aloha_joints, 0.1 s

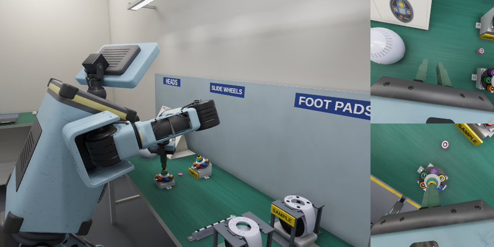R joints 129 14 -109 114 -91 66 54, 403 8 102, 10 10 -99, 71 -70 0, 0. L joints 80 63 -64 136 -132 81 60, 451 247 95, 49 -8 -87, -16 -99 0, 23. Torso joints 410. Base. Camera -129 -927 578, 56 79 -24, 82 -57 1
[1.393, 1.108, -1.111, 2.379, -2.295, 1.407, 1.039, 0.21, 2.260, 0.242, -1.905, 1.981, -1.594, 1.147, 0.940, 0.00, 0.410, 0.000, 0.000, 0.000]

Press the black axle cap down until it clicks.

[1.394, 1.107, -1.110, 2.371, -2.292, 1.403, 1.034, 0.21, 2.230, 0.230, -1.927, 1.961, -1.623, 1.131, 0.939, 0.00, 0.409, 0.000, 0.000, 0.000]
